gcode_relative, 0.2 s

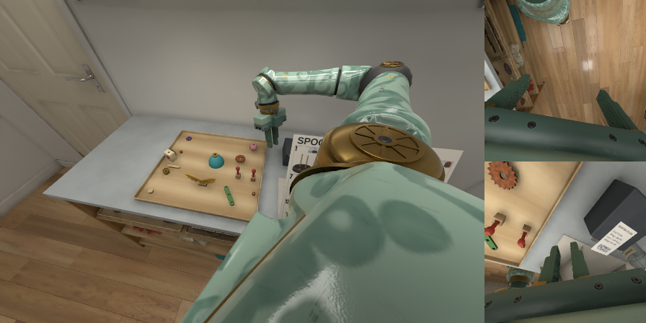R 284 -512 139, -30 10 -95, -33 -94 1, 18. L 349 264 326, 0 0 -100, 0 100 0, 110. Base. Head -55 48. Camera 112 -65 551, 38 -55 -74, -82 -57 0

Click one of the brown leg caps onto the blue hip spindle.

T1 G91 G1 X-4.0 Y44.6 Z3.4 A0.8 B1.4 C13.9 S18.2
